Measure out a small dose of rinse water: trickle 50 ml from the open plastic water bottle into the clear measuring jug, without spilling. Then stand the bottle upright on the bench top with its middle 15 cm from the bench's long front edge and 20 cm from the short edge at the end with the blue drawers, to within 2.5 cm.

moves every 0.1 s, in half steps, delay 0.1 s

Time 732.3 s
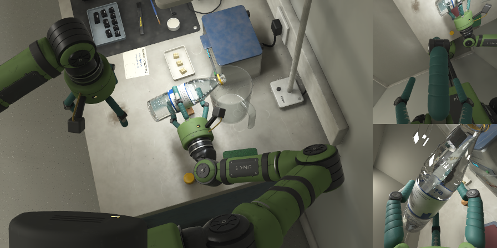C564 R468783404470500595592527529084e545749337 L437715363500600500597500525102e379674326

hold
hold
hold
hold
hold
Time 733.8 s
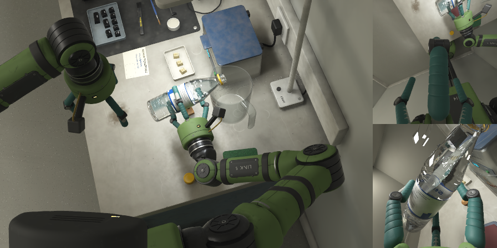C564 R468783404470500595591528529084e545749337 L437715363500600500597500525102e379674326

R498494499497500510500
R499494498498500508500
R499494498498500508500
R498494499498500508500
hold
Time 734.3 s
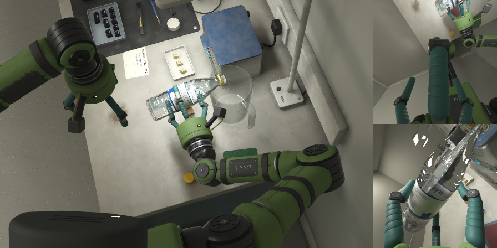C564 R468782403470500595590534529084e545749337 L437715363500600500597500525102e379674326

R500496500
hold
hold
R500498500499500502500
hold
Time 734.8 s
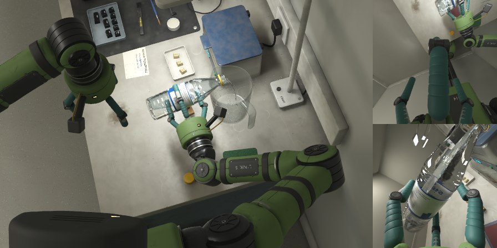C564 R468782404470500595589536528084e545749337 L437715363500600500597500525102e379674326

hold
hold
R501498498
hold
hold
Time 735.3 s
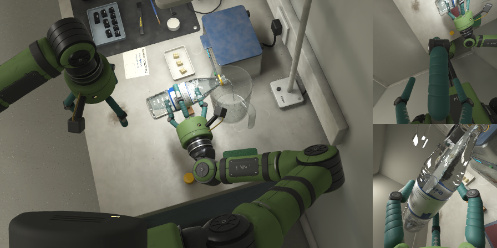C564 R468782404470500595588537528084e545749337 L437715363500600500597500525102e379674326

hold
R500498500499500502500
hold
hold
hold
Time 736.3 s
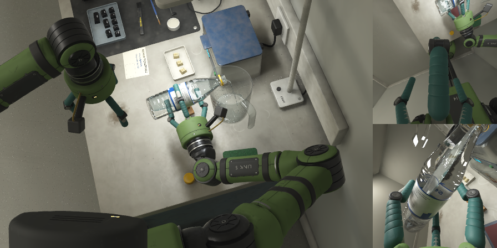C564 R468782404470500595588538528084e545749337 L437715363500600500597500525102e379674326

hold
R500498500
hold
hold
hold
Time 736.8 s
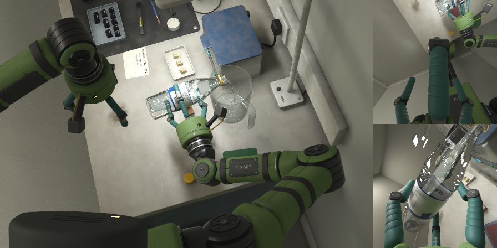C564 R468782404470500595588539528084e545749336 L437715363500600500597500525102e379674326

R500498500499500502500
hold
hold
hold
hold
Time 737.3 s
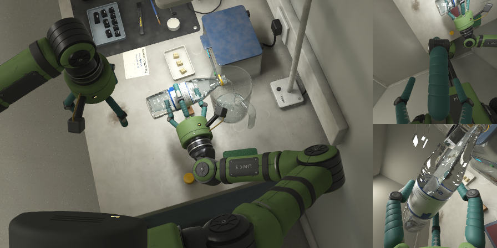C564 R468782404470500595588539528084e545748336 L437715363500600500597500525102e379674326

hold
R501500498501500498500
hold
R501502498502500494500
R500502500502500494500
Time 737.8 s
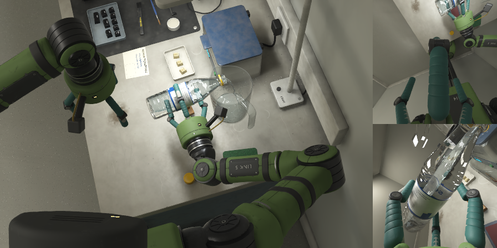C564 R468782404470500595588539528084e545749336 L437715363500600500597500525102e379674326

R500502500502500492500
R500502500503500495500
R502502501503500495500
R502502499502500494500
R502500499501500496500
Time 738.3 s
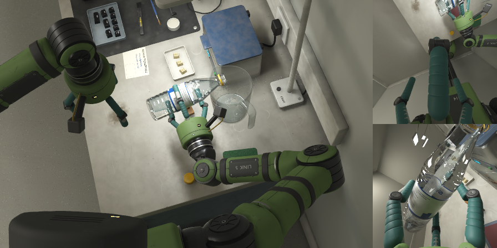C564 R468783404470500595590534529084e545749337 L437715363500600500597500525102e379674326

R501498498
hold
hold
hold
hold
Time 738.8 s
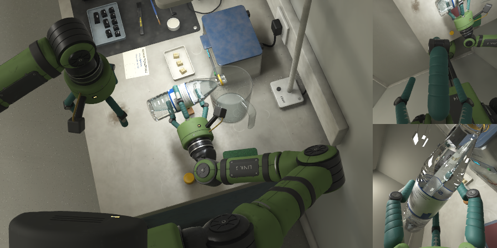C564 R468783403470500595590532529084e545749336 L437715363500600500597500525102e379674326

R500498500
hold
hold
hold
hold
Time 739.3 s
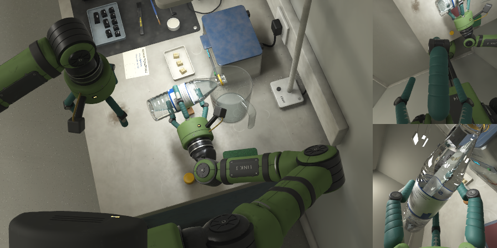C564 R468783404470500595590532529084e545749336 L437715363500600500597500525102e379674326

hold
hold
hold
hold
hold
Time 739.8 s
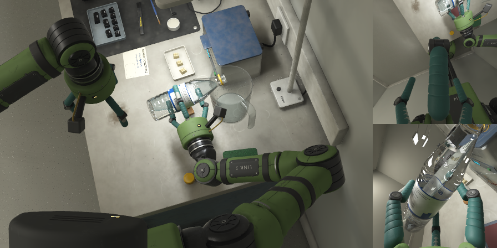C564 R468783404470500595590532529084e545749336 L437715363500600500597500525102e379674326

R496498499501500496500
R495498497502498492500
R487498494506498485500
R484496492510496478500
R476496490513494468500
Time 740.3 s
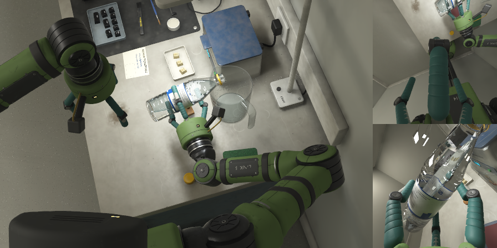C564 R467783403469500595592527530084e544749337 L437715363500600500597500525102e379674326

R472496488514492462500
R467496485515492458500e488498515
R467496485518492457500e485498517
R467496485518492457500
R466498487518492457500
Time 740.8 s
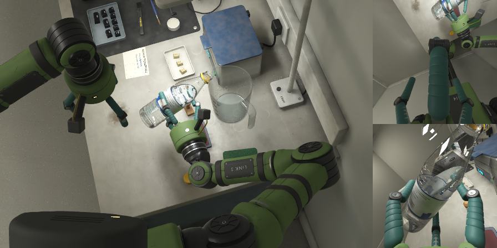C564 R461782400464499593593496536084e542749340 L437715363500600500597500525102e379674326

R465500485517490459500
R463502484519490458500
R463506484519490458500
R461510483519490458500
R459514483519490459500
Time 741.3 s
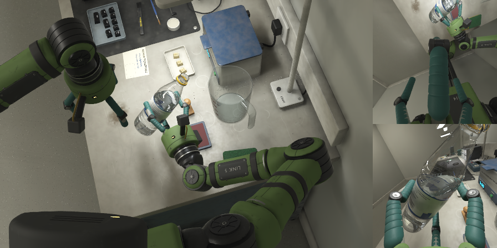C564 R454783398458499591585465539084e539750342 L437715363500600500597500525102e379674326

R458518481521490460500
R456522480523490461500e466510518
R454526480523490461500
R453528481523488461500
R452530479521488460500
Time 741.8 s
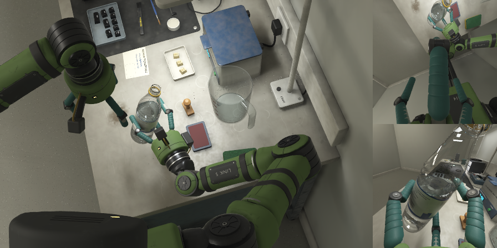C564 R444788393450498587565433536084e531753345 L437715363500600500597500525102e379674326

R454534480521488460500
R458538481520490462500
R469540486515492473500
R484540492
R495534497
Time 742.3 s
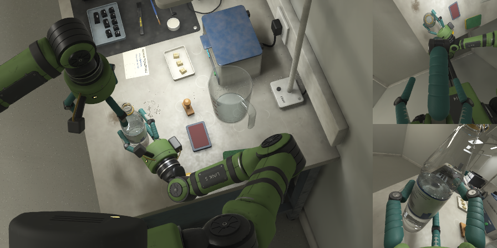C564 R435795390444500583542414528084e524756346 L436715363500600500597500525102e379674326

R501530498
R500520500
R500512500
R500506500
hold
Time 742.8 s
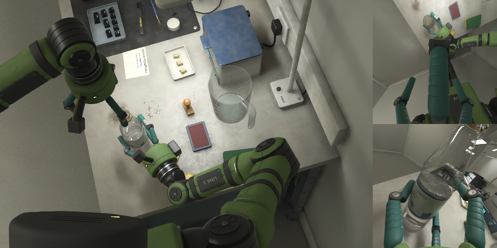C564 R435800390443500582541413528084e523758346 L437715363500600500597500525102e379674326

hold
hold
R501504498500500500518
hold
hold
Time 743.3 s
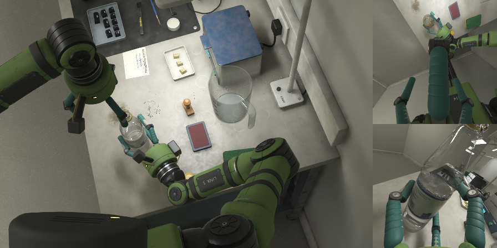C564 R435801389443500582542414528086e523759346 L437715362500600500597500525102e379674326

hold
R501500502
R503500503
R506500500
R510500492
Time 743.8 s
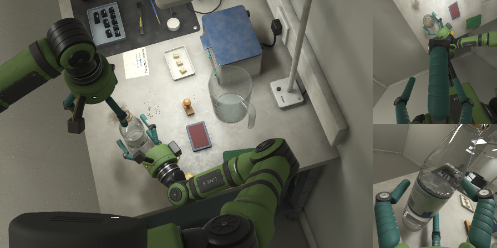C564 R435801390443500582542414528102e523759345 L437715363500600500597500525102e379674326

R518500478
R527500460
R538496444e533494486
R547492432
R550484426
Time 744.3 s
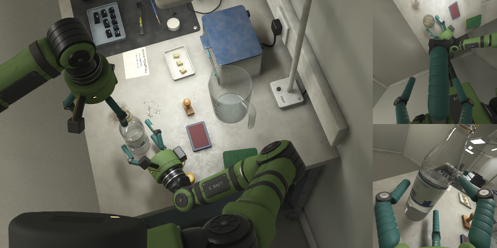C564 R440801383443500582541414528102e528758343 L437715363500600500597500525102e379674326

R550472426
R544466437500500500500
R533470453
R518482472
R507492487
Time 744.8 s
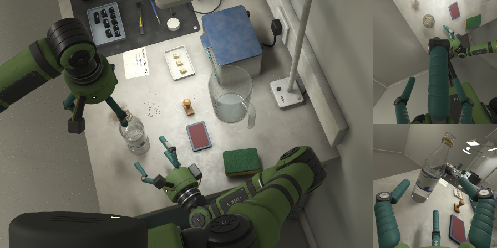C564 R450795369443500582541413529102e538755338 L437715362500600500597500525102e379674326

hold
hold
hold
hold
R500500500
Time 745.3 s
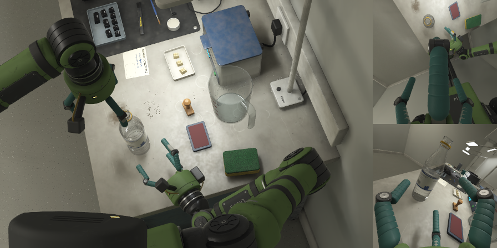C564 R450795368443500582541413528102e538755338 L437715363500600500597500525102e379674326

hold
hold
hold
hold
hold
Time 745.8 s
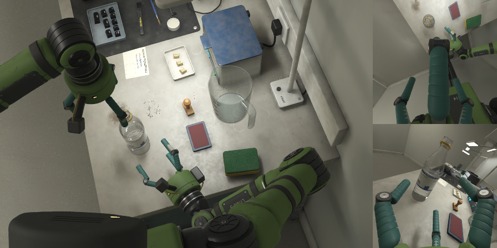C564 R450795368443500582541413528102e538755338 L437715363500600500597500525102e379674326

hold
hold
hold
hold
hold
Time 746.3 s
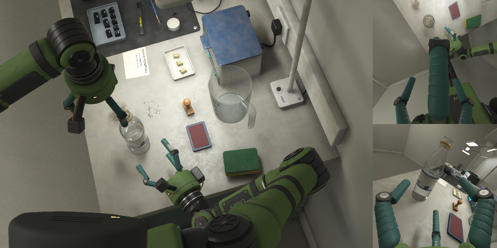C564 R450795368443500582541413528102e538755338 L437715363500600500597500525102e379674326

hold
hold
hold
hold
hold
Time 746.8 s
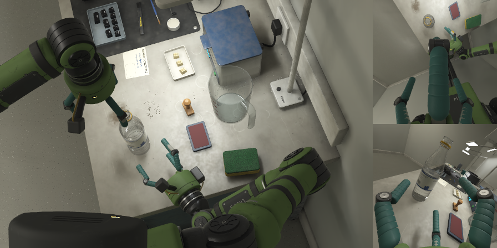C564 R450795368443500582541413528102e538755338 L437715363500600500597500525102e379674326

done
